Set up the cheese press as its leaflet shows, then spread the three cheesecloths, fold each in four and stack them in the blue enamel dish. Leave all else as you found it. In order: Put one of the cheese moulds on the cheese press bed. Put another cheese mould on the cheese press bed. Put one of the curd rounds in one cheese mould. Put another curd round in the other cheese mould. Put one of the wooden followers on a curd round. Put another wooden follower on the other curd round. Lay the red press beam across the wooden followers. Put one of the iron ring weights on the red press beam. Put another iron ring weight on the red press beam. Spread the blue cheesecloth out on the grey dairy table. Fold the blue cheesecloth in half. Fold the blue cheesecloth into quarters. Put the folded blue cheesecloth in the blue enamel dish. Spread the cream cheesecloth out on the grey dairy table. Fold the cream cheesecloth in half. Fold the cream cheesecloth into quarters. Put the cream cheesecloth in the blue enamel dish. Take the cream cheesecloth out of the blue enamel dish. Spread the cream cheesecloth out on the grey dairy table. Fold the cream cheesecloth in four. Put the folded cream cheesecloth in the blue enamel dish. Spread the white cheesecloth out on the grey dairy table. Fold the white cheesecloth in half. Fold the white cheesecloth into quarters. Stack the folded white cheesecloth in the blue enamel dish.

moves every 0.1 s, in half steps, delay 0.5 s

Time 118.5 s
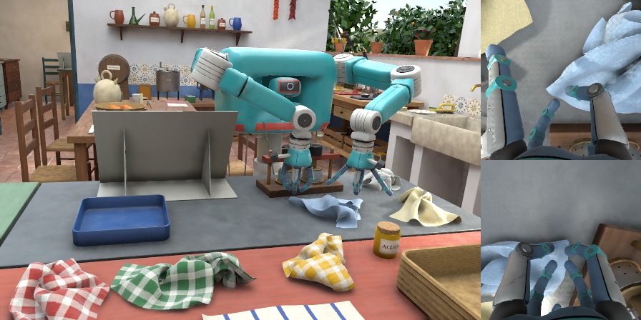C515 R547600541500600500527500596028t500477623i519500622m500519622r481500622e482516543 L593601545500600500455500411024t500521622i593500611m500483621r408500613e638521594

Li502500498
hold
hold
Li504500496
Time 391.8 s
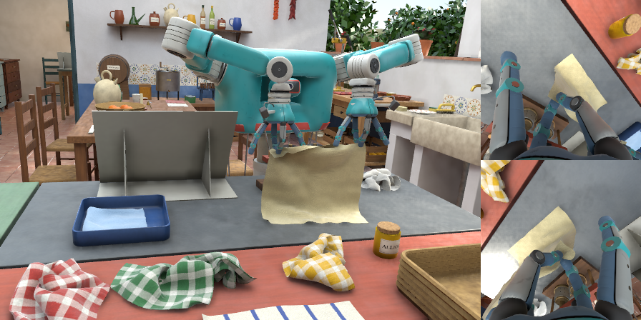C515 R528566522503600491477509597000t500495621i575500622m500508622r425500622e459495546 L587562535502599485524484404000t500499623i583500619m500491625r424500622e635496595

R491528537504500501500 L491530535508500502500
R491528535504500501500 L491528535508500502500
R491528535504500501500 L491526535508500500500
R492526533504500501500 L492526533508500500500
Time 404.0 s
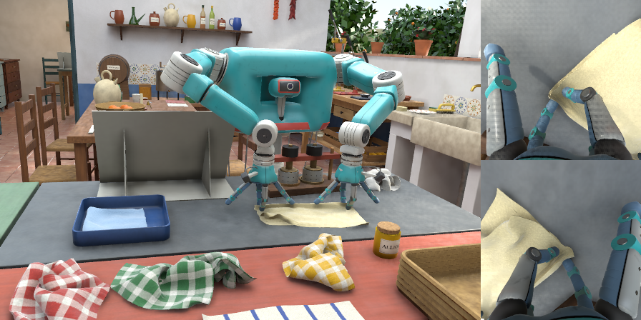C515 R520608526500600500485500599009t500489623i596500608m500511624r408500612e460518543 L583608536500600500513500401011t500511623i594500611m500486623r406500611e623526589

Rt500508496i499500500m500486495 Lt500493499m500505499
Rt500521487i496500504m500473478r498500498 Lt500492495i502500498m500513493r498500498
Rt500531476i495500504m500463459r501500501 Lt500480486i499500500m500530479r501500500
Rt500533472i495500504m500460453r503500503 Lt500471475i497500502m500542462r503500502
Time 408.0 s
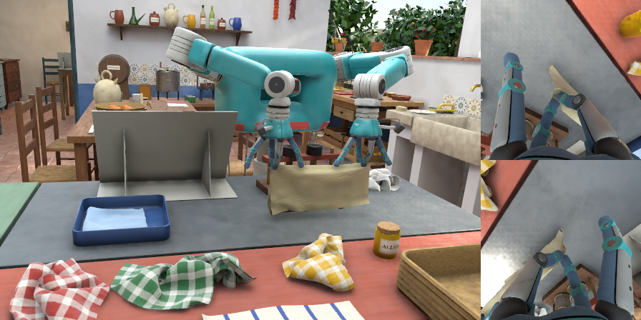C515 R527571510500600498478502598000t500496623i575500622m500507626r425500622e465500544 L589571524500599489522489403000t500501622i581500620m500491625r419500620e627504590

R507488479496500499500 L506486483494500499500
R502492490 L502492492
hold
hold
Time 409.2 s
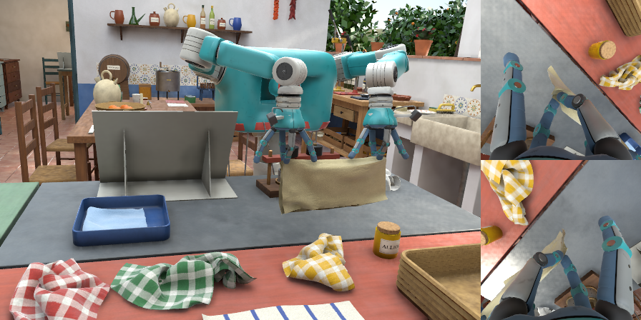C515 R532564497502600492477508597000t500496623i575500622m500507626r425500622e472500543 L593564511501597478523478405000t500501622i581500620m500491625r419500620e623504589

hold
R499506506 L499506506504500499500
R497518512502498500500 L497516512506500499500
R495530519504498501500 L495528519509500498500
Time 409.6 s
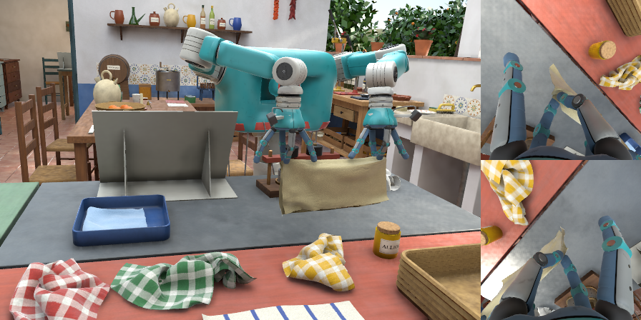C515 R532564497502600492477508597000t500496623i575500622m500507626r425500622e472500543 L593564511501597478523478405000t500501622i581500620m500491625r419500620e623504589

R494534525506500501500 L494534525511498499500
R492534531 L493536529511500499500
R492534533504500501500 L490534531510500500500
R491532535504500501500 L491532535508500500500
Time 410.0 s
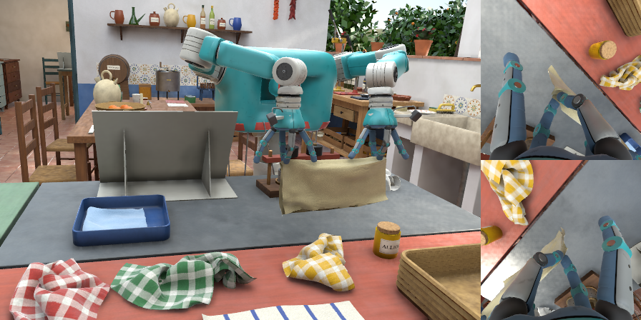C515 R532565497502600492477508597000t500496623i575500622m500507626r425500622e472501543 L593565512502598479523480405000t500501622i581500620m500491625r419500620e622505589

R491532535504500501500 L491532535506500501500
R491530535504500501500 L492532533506500501500
R491532535504500501500 L492532533506500501500
R491532535504500501500 L491530535506500501500
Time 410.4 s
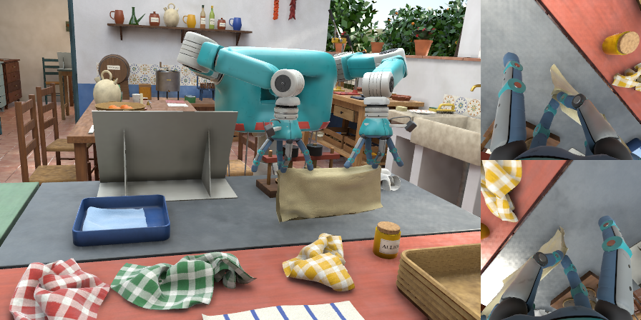C515 R530573503501600495477505597000t500496623i575500622m500507626r425500622e469504543 L592573517503599487523486404000t500501622i581500620m500491625r419500620e623508588

R491530535 L491530535506500501500
R491530535502500500500e489504501 L491532535504500501500
R491530535 L492532533504500501500
R491530535 L492530533504500501500
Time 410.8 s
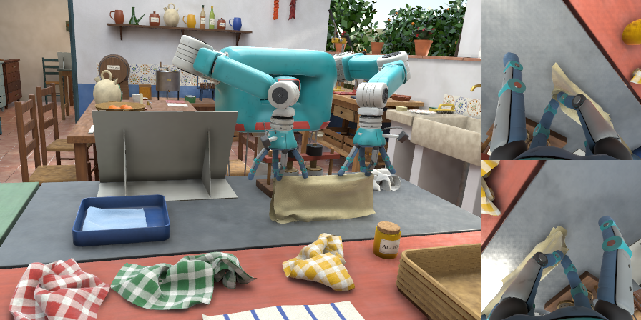C515 R529581510500600498477502597000t500496623i575500622m500507626r425500622e466507543 L590581524502600492523492403000t500501622i581500620m500491625r419500620e626511589

R491532535 L492530533504500501500
R491532535 L491532535504500501500
R491532535 L491532535
R491532535 L491532535504500501500
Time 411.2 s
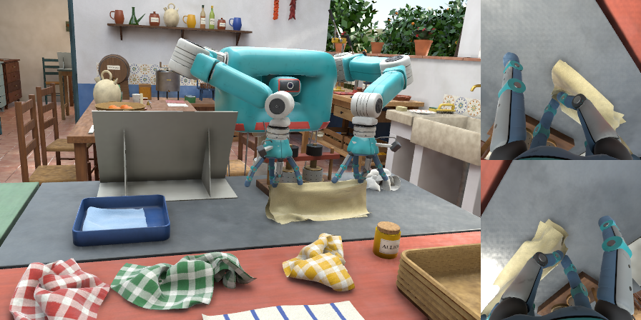C515 R527588517500600500477500597000t500496623i575500622m500507626r425500622e464508543 L589588532501600495524495403000t500501622i581500620m500491625r418500620e629514590

R491530537 L491530535
R491526537500500498500 L491528537502500500500
R490524539 L490524539
R490520539 L489522538
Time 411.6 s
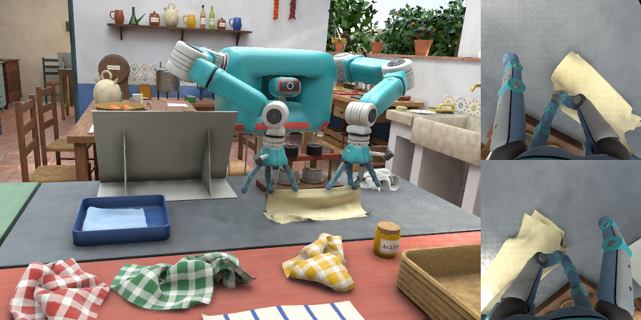C515 R525596524500600500477500597000t500496623i575500622m500507626r425500622e463511543 L587596539500600498523498403000t500501622i581500620m500491625r418500620e631516591

R491516535 L489518534
R493512527 L493512527
R495508519 L495506519
R497502512 L497502512
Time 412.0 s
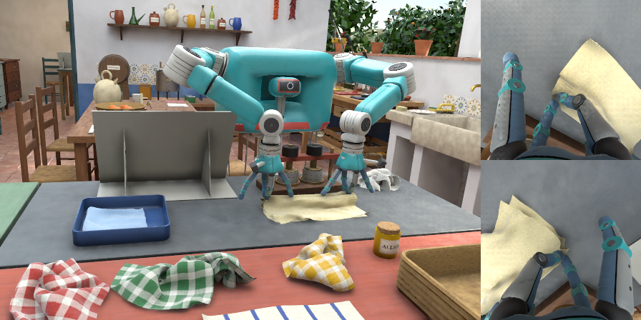C515 R524603532500600500477500597000t500496623i575500622m500507626r425500622e461514543 L585603546500600500524500403000t500501622i581500620m500491625r418500620e633519592

hold
hold
hold
hold
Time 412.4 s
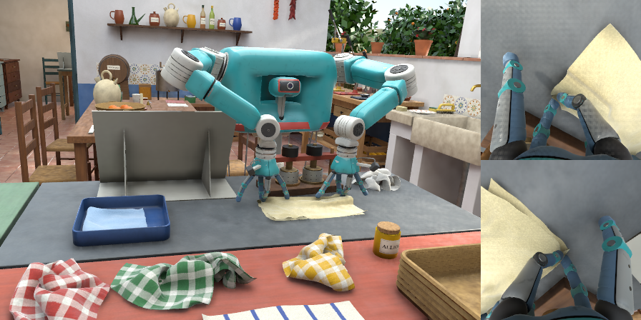C515 R522606538500600500477500597000t500496623i575500622m500507626r425500622e460516543 L584606553500600500524500403000t500501622i581500620m500491625r418500619e634520592

L498498510
L498498516
L499498514
hold
hold
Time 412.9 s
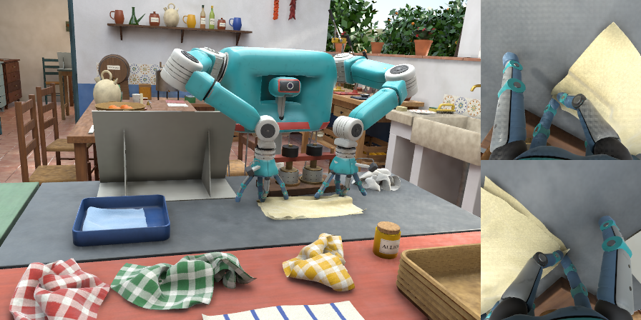C515 R522607539500600500477500597000t500496623i575500622m500507626r425500622e460516543 L583607553500600500524500403000t500501622i581500620m500491625r418500619e634520592

hold
Rt500526478i502500499m500461460r498500499 Lt500476479i502500498m500540462r496500498
Rt500511490i510500495m500478480r490500495 Lt500492491i506500496m500523481r493500495
Rt500491499i514500492m500503495r488500493 Lt500512499i511500492m500499495r489500492
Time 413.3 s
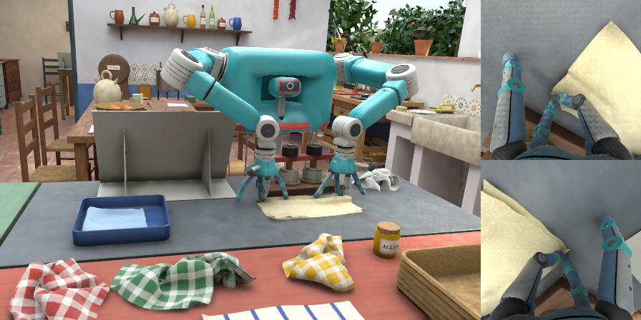C515 R522607539500600500477500597000t500496623i575500622m500507626r425500622e460516543 L583607556500600500524500403000t500501622i581500620m500491625r418500619e635520593

Rt500484501i516500490m500512498r483500488 Lt500519501m500488498r492500494
Rt500481502i513500491m500514499r487500490 Lt500520502m500486499r494500495
Rt500488502 Lt500513502r495500496
Rt500496500i505500496m500506501 Lt500504500m500494501r496500496
Rt500501500m500501501r498500498 Lt500499500m500499501
Lt500496499i507500494m500504499r499500499
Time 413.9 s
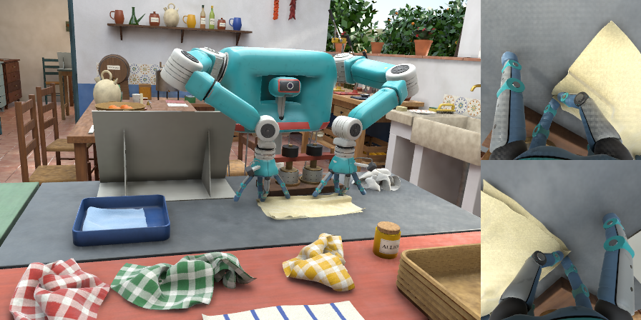C515 R522607539500600500477500597001t500493621i585500617m500508622r416500617e460516543 L583607556500600500524500403001t500506621i586500617m500492622r410500614e635520593

Lt500492497i505500496m500512495r503500503
Lt500488494i501500499m500518491r505500504
Lt500492496i497500502m500512494
Rr500500501 Lt500498500i495500504m500503500r505500504
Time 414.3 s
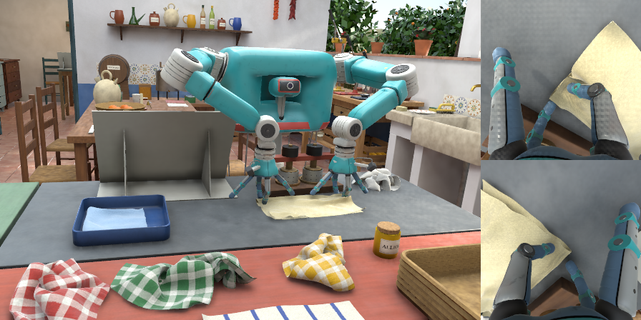C515 R522607539500600500477500597029t500478623i596500609m500521623r405500609e460516543 L583607556500600500524500403029t500522623i589500615m500479623r405500610e635520593

Lt500509505i506500495m500486507r495500496
R500492502 L500492502i507500494m500486507
R500474502500498500500 L500472502t500507503i505500496
R500454500500496500500 L500450502i503500497
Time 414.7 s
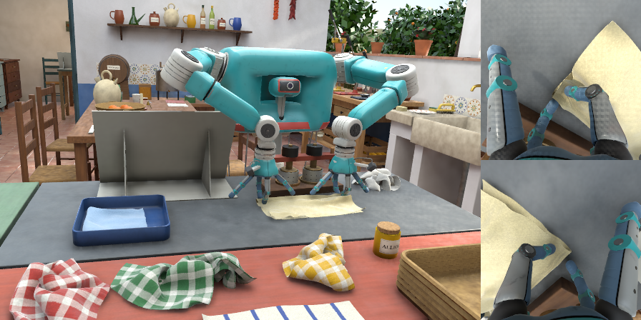C515 R522607539500600500477500597027t500480623i596500609m500520623r404500608e460516543 L583607556500600500524500403007t500512619i592500613m500491617r408500612e635520593

R500444500500496500500e493462502 L501440504e506480499
R500448502500496500500r500500499 L501446504e509460504
R500468502 L501466504i502500498
Rr499500499 Li502500498
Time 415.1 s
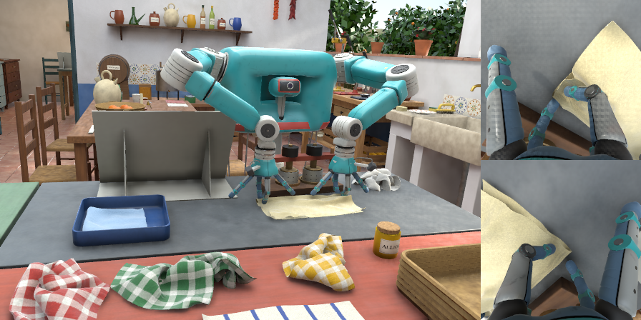C515 R522606539500600500477500597027t500480623i596500609m500520623r404500609e459515543 L583606556500600500524500403022t500518623i594500610m500483622r405500610e636518593

hold
R500498502
R502498500500496500500t500495500m500505500 L503496503
R511494499500486500500t500487500m500513500 L517492508i502500498
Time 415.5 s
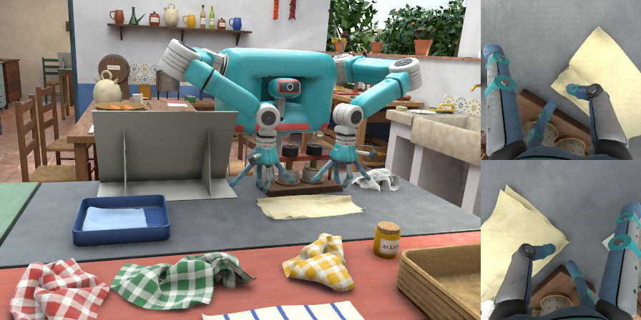C515 R522596539500600500474500596027t500480623i596500609m500520623r405500609e458507544 L583595556500600500524500403026t500520623i594500611m500480623r404500609e637511594

R522492495500474500500t500481500m500519500 L532488512500498500500
R529492493498470500500 L539484516500496500500
R527492492500468500500 L539484516500496500500i502500498
R525490492500468500500 L537484515500496500500
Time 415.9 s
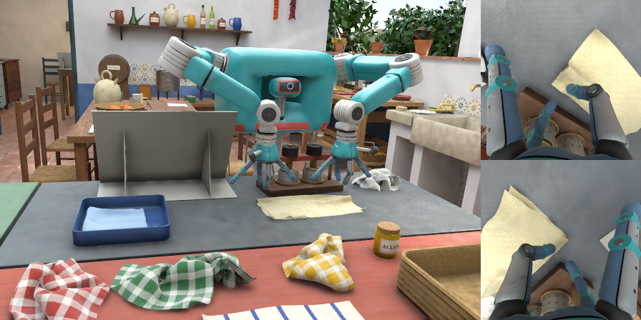C515 R522595539500600501473499596027t500480623i596500609m500520623r403500608e458508544 L583595556500600500524500403026t500520623i594500611m500480623r404500609e638511594

R527492492500470500500 L537486515500496500500
R527492492500470500500 L537486515500496500500i502500498
R526492494500468500500 L539486518500496500500i504500496
R526492494498468500500 L538486520500496500500
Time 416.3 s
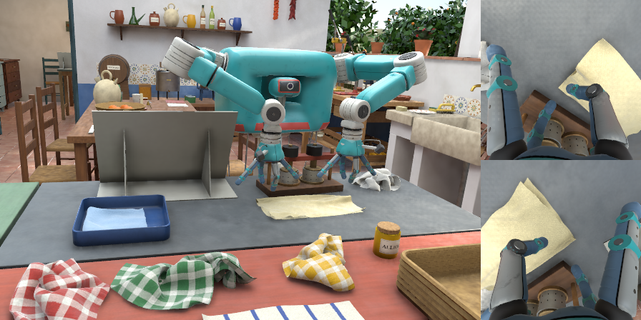C515 R527594537500600500456500590062t500462623i596500609m500537624r403500608e463508543 L590593559500600500525500403026t500520623i593500612m500480623r404500609e644509598

R526494494498470500500 L536486519
R526496496500470498500 L536486519500496500500
R524496496500470498500 L536486521
R523498497500470500500 L536488521500496500500
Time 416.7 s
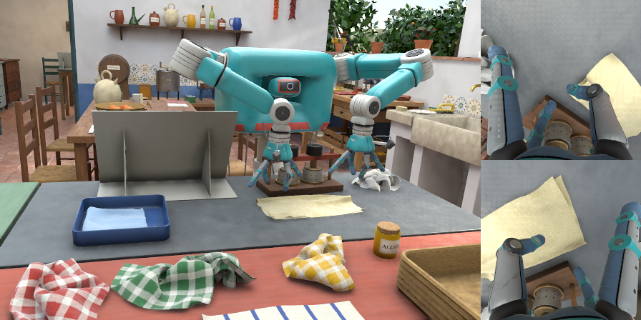C515 R532593535500600501436499577066t500460623i596500609m500540623r403500608e468509542 L598590561500600500528500404026t500520623i592500613m500480623r404500609e651506603

R525500498500470500500 L536488523500496500500
R525502498500468500500 L535490525502496500500
R523502499500468500500 L535490527502496500500
R522502501498470500500 L533490527502496500500
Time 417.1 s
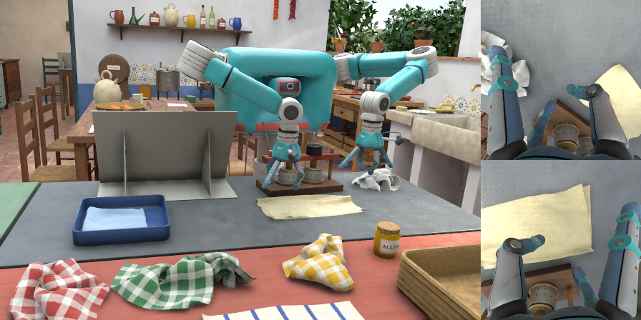C515 R538593534500600501420500560066t500460623i596500609m500540623r403500608e472510542 L607588565500600500531500405026t500520623i592500612m500480623r404500609e658504609

R522504501498470500500 L533490527502496500500
R522506501500470498500 L532492528502496500500
R522506501500470498500 L532492530502496500500e519486533
R522506503500468500500 L532492530500496500500
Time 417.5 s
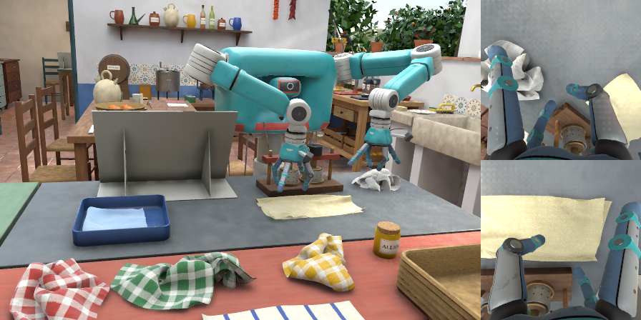C515 R543593533500600501408499540066t500460623i596500609m500540623r403500608e478512542 L614586570499600500533501406026t500520623i592500612m500480623r404500609e664502616

R522506503500468500500 L532490530500496500500
R522508503500470500500 L532492530502496500500
R520508503498470500500 L530494530502496500500
R520506503498472500500 L528494528502496500500
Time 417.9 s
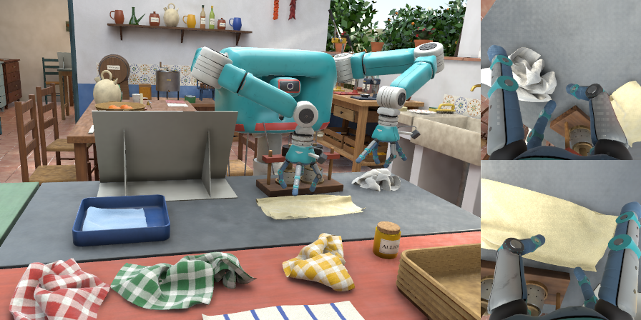C515 R548595533500600501402500518066t500460623i596500609m500540623r403500608e482514543 L622585576499600502536502407026t500520623i592500612m500480623r404500609e668500623

R518504502500476500500 L525492525502496500500
R514504503500482500500 L518494519
R508502502500488500500 L513496515500498500500
R504500501500492500500
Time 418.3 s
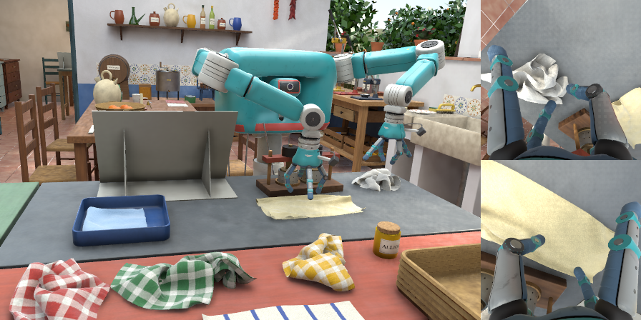C515 R553597533500600501400500495066t500460623i596500609m500540623r403500608e487517544 L628583582498600502539503408026t500520623i592500612m500480623r404500609e672498631

hold
hold
hold
R500504502500498498500
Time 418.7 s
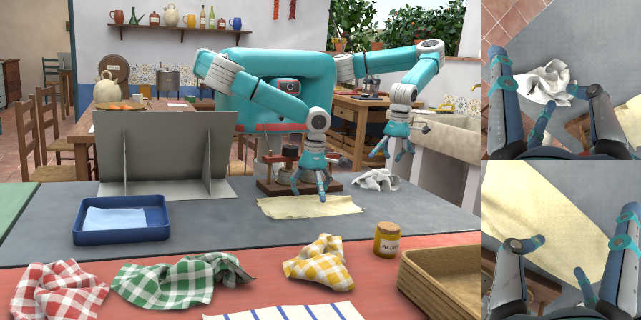C515 R557598533500600500402500479066t500460623i596500609m500540623r403500608e490519544 L633583586498600503541504409026t500520623i592500612m500480623r404500609e675498637

R500514500500494498500
R500522498500490500500
R502528500500490500500
R501528502500492500500
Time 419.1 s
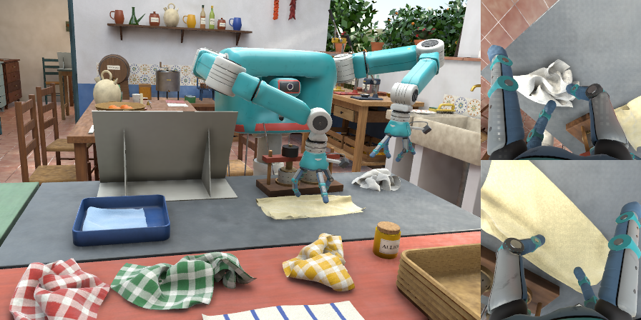C515 R557599533500600500403500476066t500460623i596500609m500540623r403500608e491519545 L634583587498600503542504409026t500520623i592500612m500480623r404500609e675498637

R500526502
R498518501 L500496502
R500512502498498500500
hold
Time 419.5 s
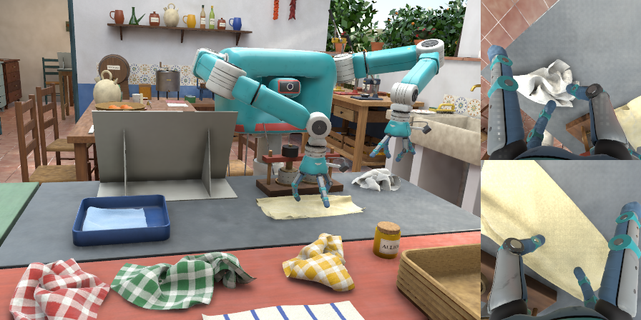C515 R557604533500600501404500471066t500460623i596500609m500540623r403500608e491522545 L634583587498600503542504409026t500520623i592500612m500480623r404500609e675498637

R500502502
hold
hold
Rt500505500m500495500
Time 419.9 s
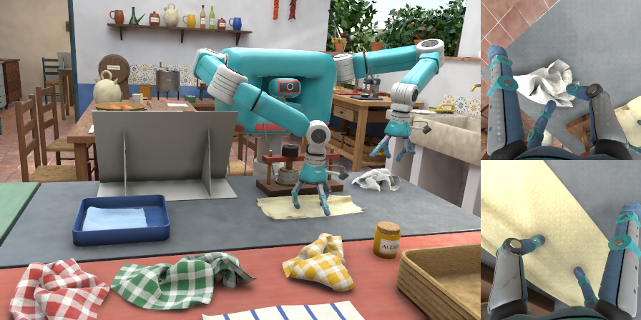C515 R557608533500600500405500469066t500460623i596500609m500540623r403500608e492525546 L634582587498600503542504409026t500520623i592500612m500480623r404500609e675498637

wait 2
Rt500505500m500495500
Rt500505500
Rm500496500
Rt500505500m500496500
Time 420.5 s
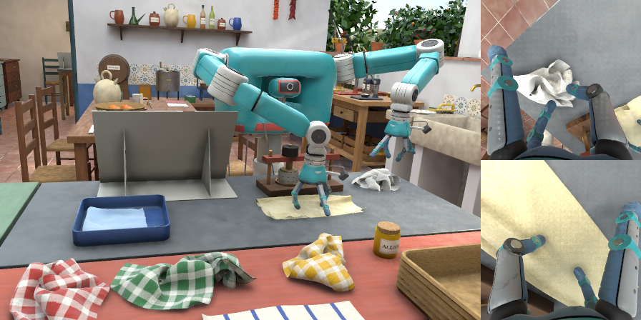C515 R557608533500600500405500468061t500463623i596500609m500538623r403500608e492525546 L634582587498600503542503409026t500520623i592500612m500480623r404500609e675498637

Rt500505500m500496500
Rm500496500
Rt500504500m500496500
Rt500504500m500496500
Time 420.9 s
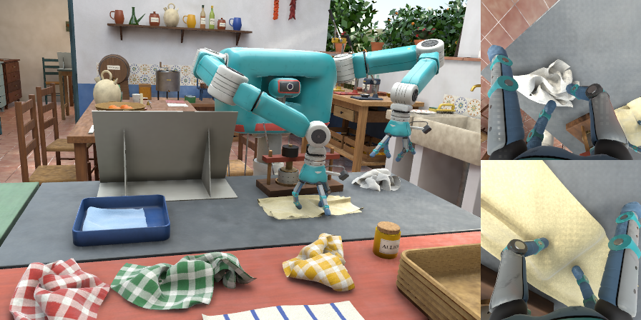C515 R557608533500600500405500468053t500468623i596500609m500534623r403500608e492525546 L634582587498600503542503409026t500520623i592500612m500480623r404500609e675498637

Rt500504500m500496500
Rt500504500m500496500
Rt500504501
Rt500504501m500496501
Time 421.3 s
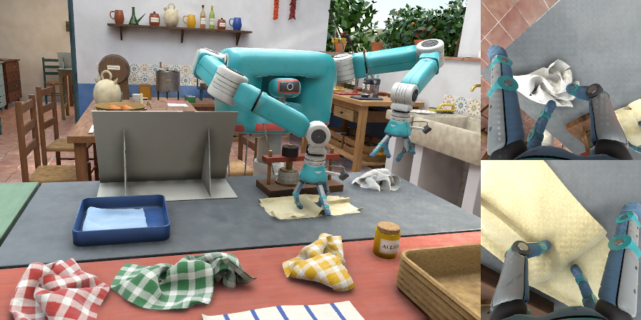C515 R557608533500600500405500468044t500473623i596500609m500531623r403500608e492525546 L634582587498600503542503409026t500520623i592500612m500480623r404500609e675498637

Rt500504501
Rt500505500m500496500
Rt500506500m500495500
Rt500506500m500495500
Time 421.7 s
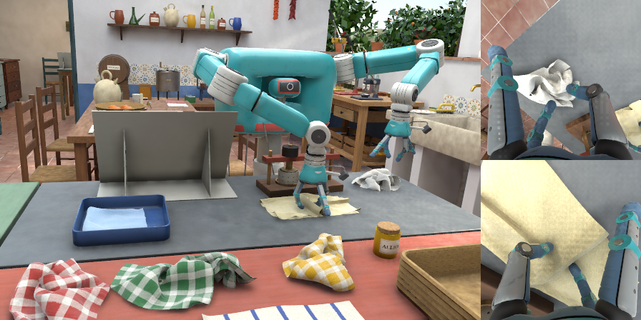C515 R557608533500600500405500468036t500477623i596500609m500527622r403500608e492525546 L634582587498600503542503409026t500520623i592500612m500480623r404500609e675498637

Rt500505500m500495500
Rt500505500m500496500
Rt500505500m500495500
Rt500505500
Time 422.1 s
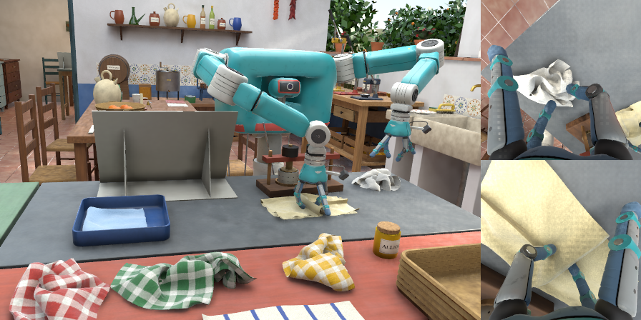C515 R557608533501600500405500468026t500483623i596500609m500523623r403500608e492525546 L634582587498600503542503409026t500520623i592500612m500480623r404500609e675498637

Rt500505500m500496500
Rt500504500m500496500
Rt500504500m500496500
Rt500504500m500496500
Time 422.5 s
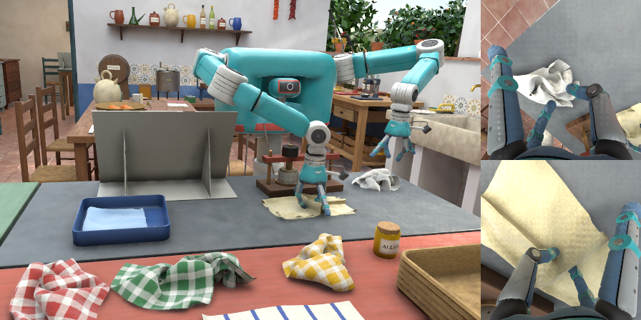C515 R557608533500600500405500468014t500490623i596500609m500518623r403500608e492525546 L634582587498600503542503409026t500520623i592500612m500480623r404500609e675498637

Rt500505500m500496500
Rt500505500m500495500
Rt500500499m500495500
Rt500503499m500497499
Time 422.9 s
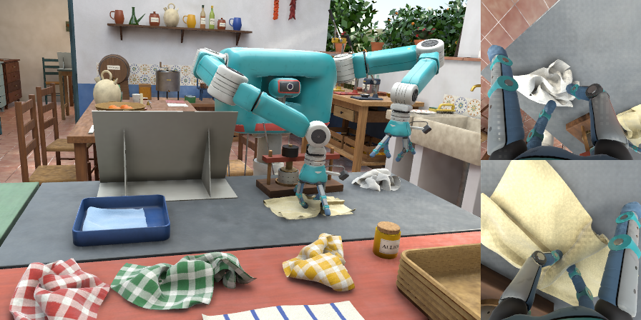C515 R557608533500600500405500468005t500495623i596500609m500514623r403500608e492525546 L634582587498600503542503409026t500520623i592500612m500480623r404500609e675498637

Rt500515491i499500501m500481489r503500502
Rt500526481i496500503m500468475r505500504
Rt500531473i493500505m500461463r505500504
Rr505500504
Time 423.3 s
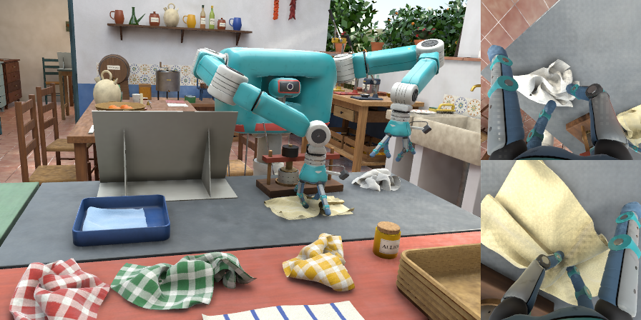C515 R558608533500600500405500468001t500497624i596500609m500513624r403500608e492525546 L634582587498600503542503409026t500520623i592500612m500480623r404500609e675498637

Ri495500504r505500504
Ri494500504r505500504
Rr506500504
Ri494500504r506500504
